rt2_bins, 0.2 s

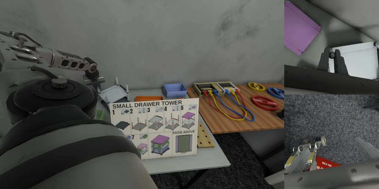R 358 -428 353, 0 0 -100, 0 -100 0, 110. L 185 739 145, 9 36 -93, 97 -24 0, 13. Base. Head 56 40. Camera 88 70 593, 43 64 -64, 83 -56 0

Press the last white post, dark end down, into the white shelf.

0 128 128 128 128 128 128 0 128 128 121 128 128 128 255 128 128 128 128 128
